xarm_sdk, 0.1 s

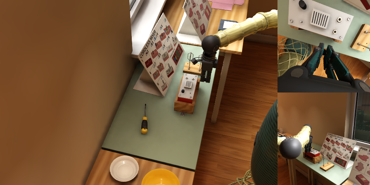R 514 -349 149, -1 0 -100, 16 -99 0, 11. Base. Camera 286 888 1393, 31 -60 -74, -91 -42 -4
arm.set_servo_cartesian([514.4, -349.4, 149.2, 179.8, 0.5, 9.2])
arm.set_gripper_position(84)
base.move(0.0, 0.0, 0.0)

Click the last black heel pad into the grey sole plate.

arm.set_servo_cartesian([529.9, -298.3, 156.6, 180.4, 0.4, 16.7])
arm.set_gripper_position(0)
